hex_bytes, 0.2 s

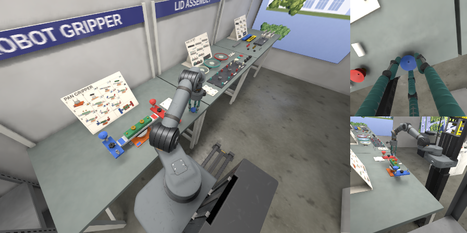R 151 756 709, 0 100 0, 36 0 93, 47. Base. Camera 791, 0 77 64, 100 0 0

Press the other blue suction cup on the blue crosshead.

800800800800800800B40800800800
